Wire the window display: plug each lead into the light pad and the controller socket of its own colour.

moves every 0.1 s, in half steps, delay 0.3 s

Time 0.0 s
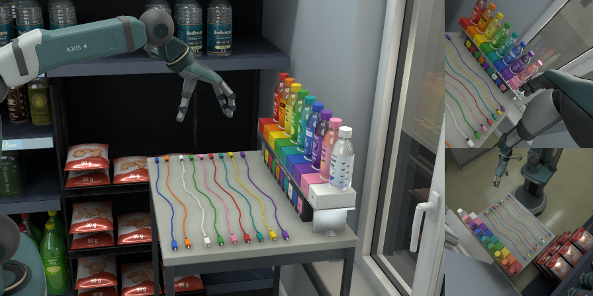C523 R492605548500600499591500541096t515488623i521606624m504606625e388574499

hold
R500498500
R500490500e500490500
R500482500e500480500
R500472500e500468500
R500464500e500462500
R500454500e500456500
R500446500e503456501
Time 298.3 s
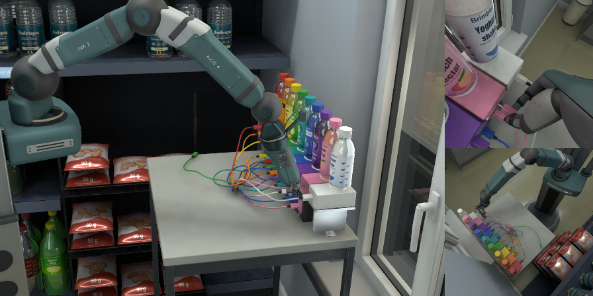C523 R549660567518580557522553418002t516534624i516557625m507545563e458552570

Rt502512497i502488496
Rt503514496i502486495
Rt504516495i503484494
R503498501501500506500t504523491i504477489
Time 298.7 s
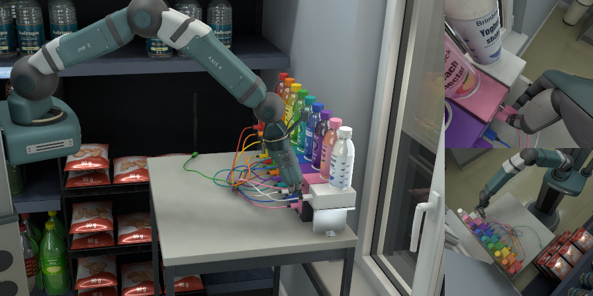C523 R550660567518580557522553418002t514534624i516557626m507545563e458553570

R507498501504504518500t506531486i507469484
R510498502505508522500t505531485i505469483
R509496505505508515500i505469483
R509496505501506508500t507531485
R511496506502506505500t507530486
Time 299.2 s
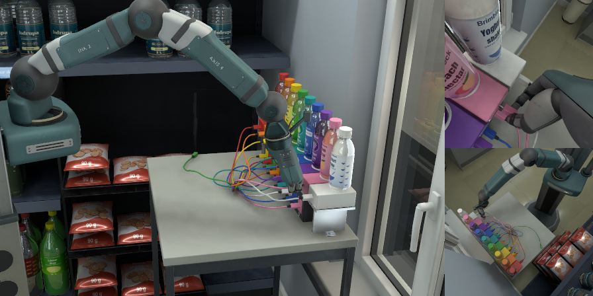C523 R550660567515580558519555419000t514535624i517556626m507545563e459555570

R514498507502508505500
R515498509502510505500
R517496510
R517496510500500496500
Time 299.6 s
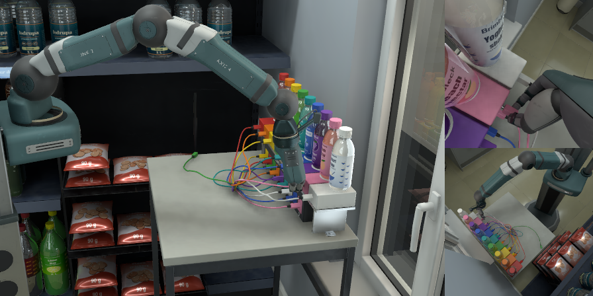C523 R551660568510580559510558419000t514536623i516557625m507545563e462560570

R517496510499496492500
hold
Rt510529487
R512496508
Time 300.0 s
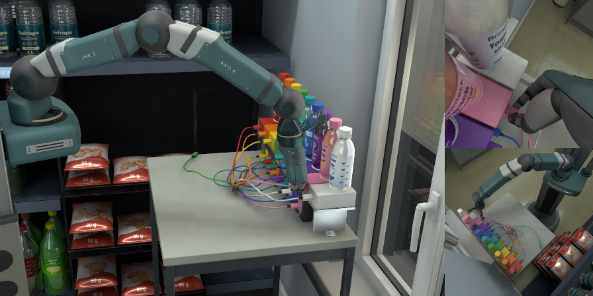C523 R552660568511580559505559419000t512537623i516558626m507545563e463562571

Rt507529486i507466482
R509498505t504516494i504480492
R502502499t500501500i500498500
R498502496498502496500t500497500i499501500
Rt500496500i498504500
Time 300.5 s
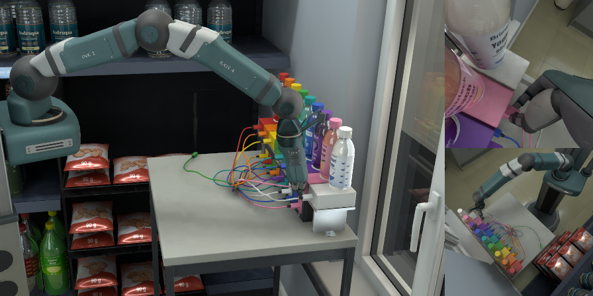C523 R553659568512580559507559419000t511538623i516559626m507545563e463562571

R494496492500502500500t502493500i499506499m500500502
R486478482500502500500t504492501i499506499m500499505
R469466490499502498500t504495501i500504499m500499504
R450468516499496494500i500501500m500499507
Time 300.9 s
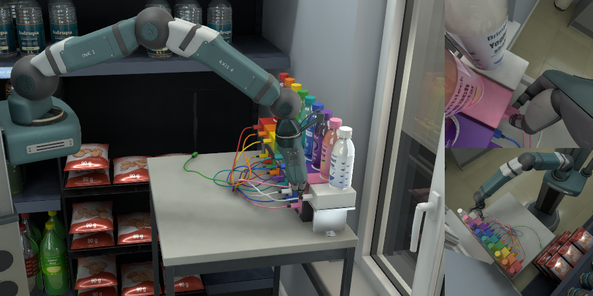C523 R553660568513580559507558419003t510535623i516561626m507545563e462560571

R433478547498486490500m499500504
R423484569496480486500m499501504
R423490582495476485500i500499500m499501503
R426496590497474484500m500500502
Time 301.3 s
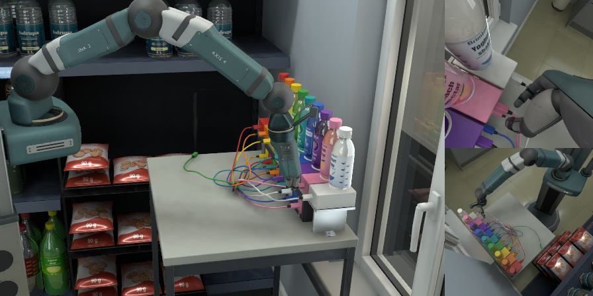C523 R547655567515580558508558419012t514528624i515566625m507543568e458552570

R429502597497470484500m500500502
R432504598496470482500m500500502
R434506599496468482500
R435506601496468482500
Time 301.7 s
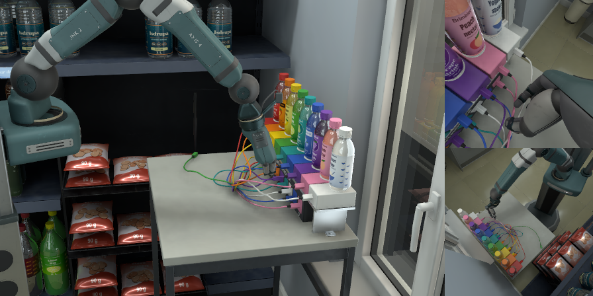C523 R532652583515580559527554420012t515528624i515566626m506544572e447537577

R436508603497466479500
R439510604497466479500
R439510604497466479500
R440510601500466480500
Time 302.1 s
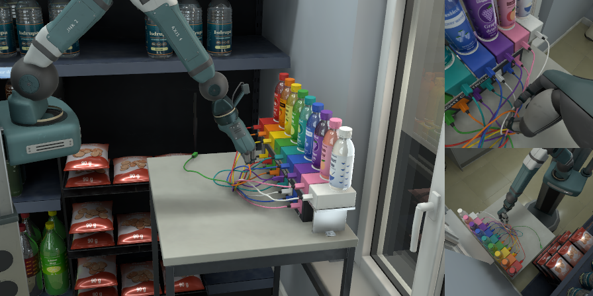C523 R520653599512580559548547426011t515528624i515566626m506544574e440530585

R440510601500466480500
R440510601500466480500
R441514598500464480500
R441516598502464479500
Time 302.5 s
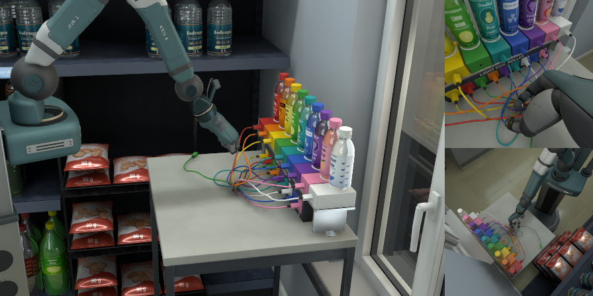C523 R506656622509579561573536442011t515528624i515565626m506544574e436528594

R442520596502466479500
R443522593505468481500
R446528585503470483500
R450534579503472483500
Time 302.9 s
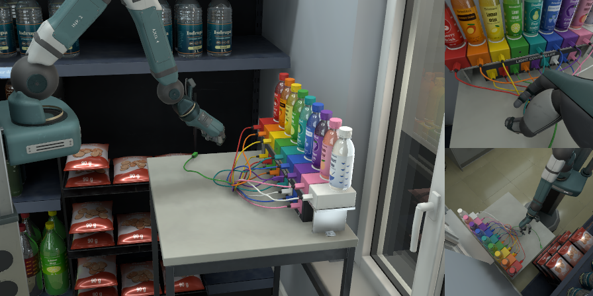C523 R494658641505578562589524462011t515528624i515565626m506544574e435530604

R454546573504476485500
R458558564505478487500
R464562551504482489500
R473550538503486492500
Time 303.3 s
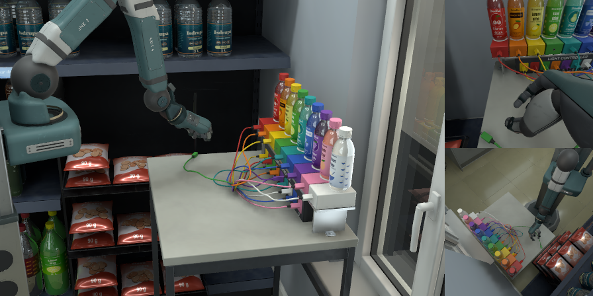C523 R483663658502577564598512483011t515528624i515565626m506544574e436536615

R483532525502492495500
R492516512
R497504503
hold
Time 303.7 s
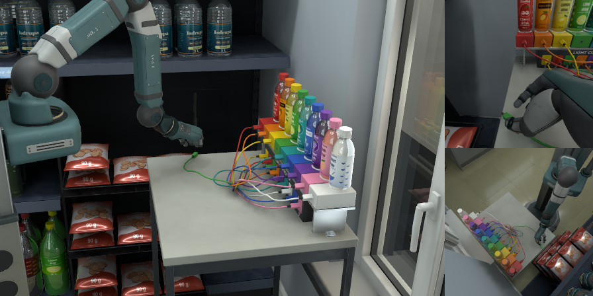C523 R476675669500575566600504496011t515528624i515565626m506544574e439549627

hold
R510510502496498500500
R517522503492498501500
R519528503492498501500
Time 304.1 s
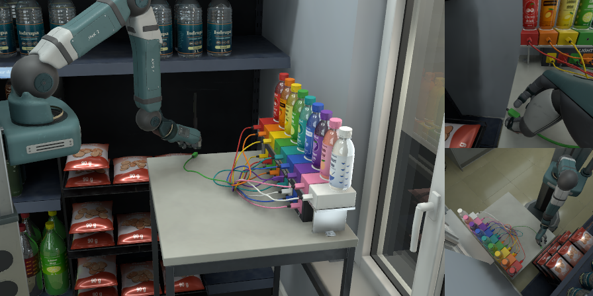C523 R475677670499575566600503498011t515528624i515565626m506544574e440551628

R514526502494498501500
R507524501
R504522500
R501514497
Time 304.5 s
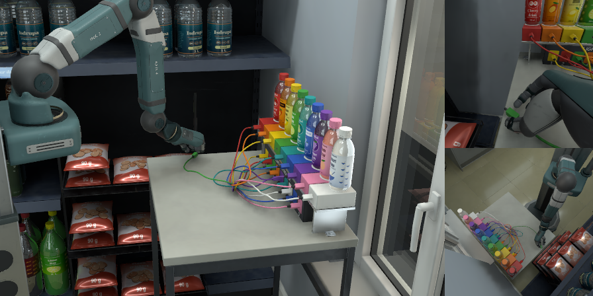C523 R477681671498578563600504499011t515528624i515565626m506544574e441553629

hold
hold
Rt501504500i500495500
hold
